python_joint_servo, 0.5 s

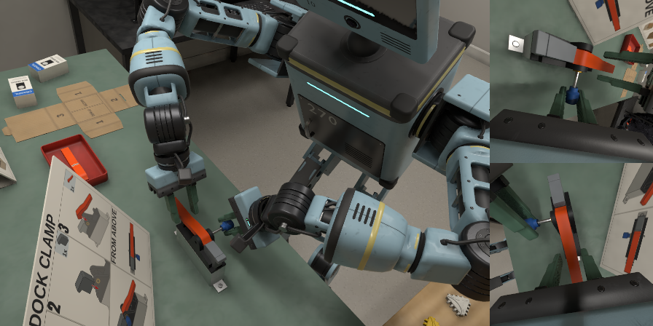R joints 142 29 -119 94 -62 54 153, 555 -87 97, 5 33 -94, 99 -17 -1, 36. L joints 120 32 -95 104 98 -48 61, 505 -6 88, 6 -62 -78, -14 -78 61, 20. Torso joints 355. Base. Camera 910 318 772, -58 -43 -69, -68 73 11
right.servo_j([2.475, 0.500, -2.076, 1.635, -1.084, 0.937, 2.664])
right.gripper.move(0.036)
left.servo_j([2.087, 0.562, -1.652, 1.818, 1.710, -0.835, 1.068])
left.gripper.move(0.020)
torso.move(0.355)
base.move(0.000, 0.000, 0.000)

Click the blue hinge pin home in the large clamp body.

right.servo_j([2.470, 0.499, -2.076, 1.631, -1.083, 0.937, 2.660])
left.servo_j([2.074, 0.537, -1.636, 1.750, 1.736, -0.851, 1.015])
left.gripper.move(0.000)
